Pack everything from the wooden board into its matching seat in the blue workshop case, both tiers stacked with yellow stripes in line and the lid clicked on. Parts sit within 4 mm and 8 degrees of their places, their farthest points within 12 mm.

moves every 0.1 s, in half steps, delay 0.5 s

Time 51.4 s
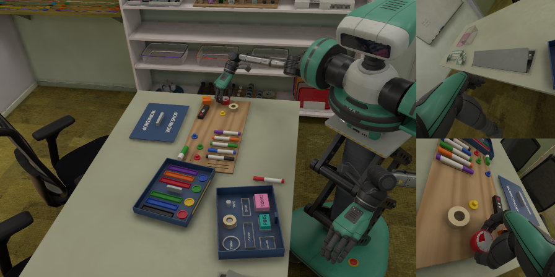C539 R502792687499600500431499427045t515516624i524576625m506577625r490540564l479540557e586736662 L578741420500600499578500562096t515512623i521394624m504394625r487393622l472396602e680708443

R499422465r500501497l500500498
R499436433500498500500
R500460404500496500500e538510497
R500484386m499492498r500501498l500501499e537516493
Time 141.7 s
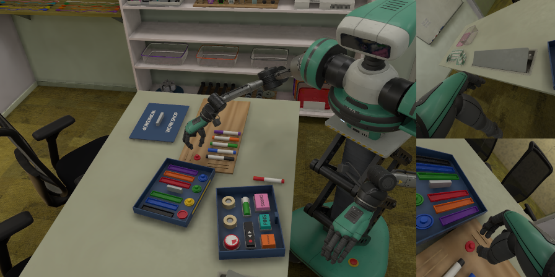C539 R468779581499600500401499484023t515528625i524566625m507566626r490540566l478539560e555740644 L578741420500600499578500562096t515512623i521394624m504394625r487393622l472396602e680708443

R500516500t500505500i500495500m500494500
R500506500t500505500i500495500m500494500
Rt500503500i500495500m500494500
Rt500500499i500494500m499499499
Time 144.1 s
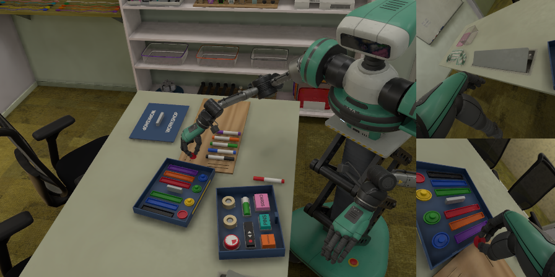C539 R465775559500600501403500476006t515536624i524557625m507557626r490541557l478541551e546743627 L577741420500600499578500562096t515512623i521394624m504394625r487393622l472396602e680708443

R485500391498492502500i499492497
R484500389498490500500
R485504391500490500500
R486512397498492502500
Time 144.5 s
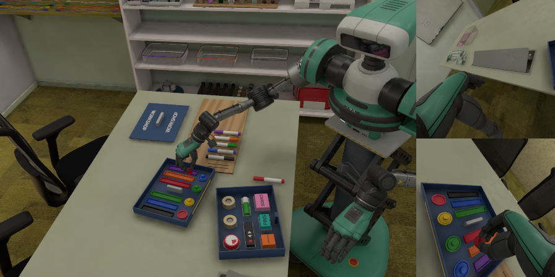C539 R462775536500600501405501469006t515536624i523558626m506557626r490542556l478541551e540744607 L578741420500600499578500562096t515512623i521394624m504394625r487393622l472396602e680708443

R488524409498492502500
R492534440
R496536470500496500500
R498528492
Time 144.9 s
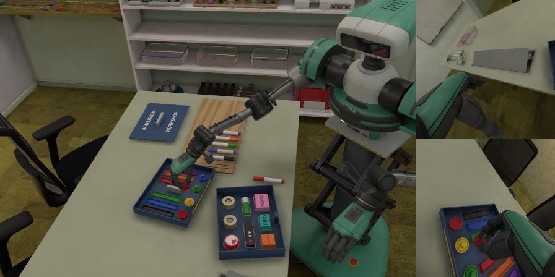C539 R458775514500600501407501463005t515536624i524557625m506556626r490543556l478541551e537738586 L578741420500600499578500562096t515512623i521394624m504394625r487393622l472396602e680708443

Rt500513496i498494498m500494497
Rt499510497i498495498m501495498
hold
hold
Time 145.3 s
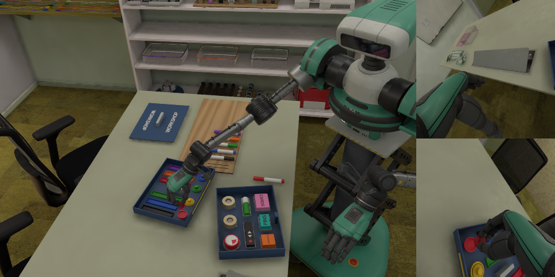C539 R456781500500600501409501459005t515536624i524557625m506556626r490543556l478541551e538731571 L578741420500600499578500562096t515512623i521394624m504394625r487393622l472396602e680708443

hold
hold
hold
R500500502
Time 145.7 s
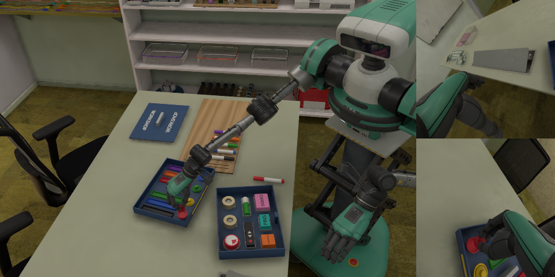C539 R456782500500600501409500459006t515536625i523557625m507556626r490543556l478541551e538731570 L578741420500600499578500562096t515512623i521394624m504394625r487393622l472396602e680708443

hold
Rt500512496m499494497
hold
R500506500i499494498
R500518502t500513496
R503528504
R503530504
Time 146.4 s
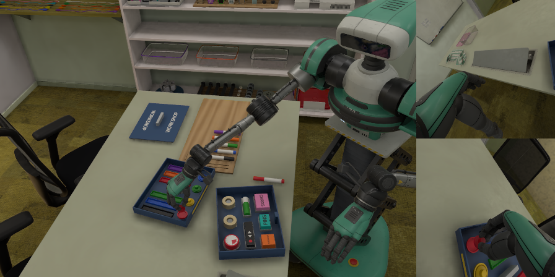C539 R456782500500600501409500459006t515536625i523557625m507556626r490543556l478541551e538731571 L578741420500600499578500562096t515512623i521394624m504394625r487393622l472396602e680708443

R502526500
R500522500
R500514500t500506498i499497499m500496498
Rt500499500i500499500m500499500
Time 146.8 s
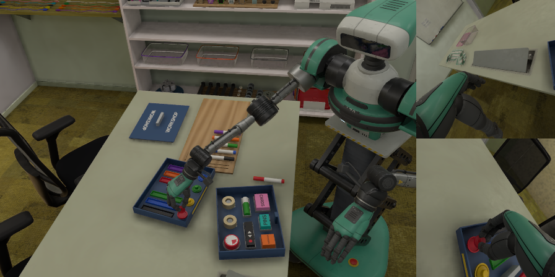C539 R456786500500600501409500459006t515536624i524557625m506556626r490543556l478541551e539731570 L578741420500600499578500562096t515512623i521394624m504394625r487393622l472396602e680708443

R500498500i500501500m500501500
Rt500499500i500502500m500502500
Rt500499500i500503500m500503500
Rt500498500i500503500m500503500
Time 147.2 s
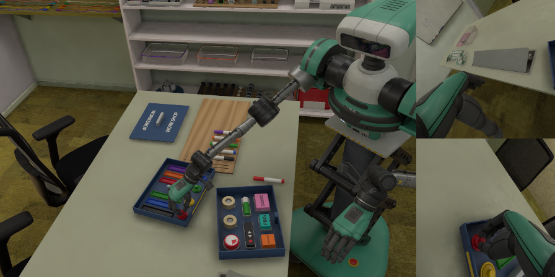C539 R456791500500600501409501459006t515536624i524557625m506557626r490543556l478541551e539731569 L578741420500600499578500562096t515512623i521394624m504394625r487393622l472396602e680708443

Rt500496500i500505500m500506500r500499504l500500502
Ri500503500m500504499l500499503
Rr500498507l501498506
hold
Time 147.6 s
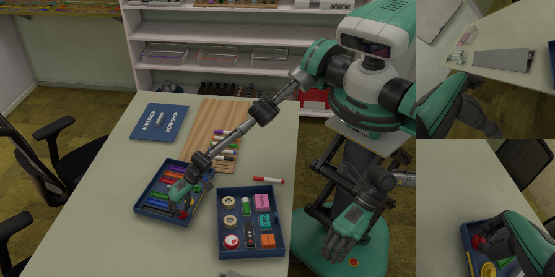C539 R456790500500600501409500459011t515534625i524560626m506559626r490543556l478541551e539731569 L578741420500600499578500562096t515512623i521394624m504394625r487393622l472396602e680708443

R500488500r500500504l500500503
R500468500r500500502l500500502
R500452502500496502500t500498500i500502500m500502500r500500502l500500502
R500444502502490502500
